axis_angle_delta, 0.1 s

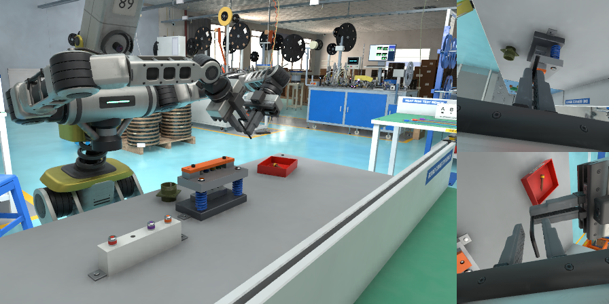R 429 191 992, 0 71 -70, 0 70 71, 27. L 425 229 968, 1 -70 -72, 100 1 0, 5. Base. Camera 1032 -566 1143, -63 74 -24, 75 66 2

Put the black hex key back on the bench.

right position: 0.0 0.0 0.0; rotation: -0.35 0.87 0.35 0.1; gripper: 3.0
left position: 0.0 0.0 0.0; gripper: 0.0
base: 0.0 0.0 0.0
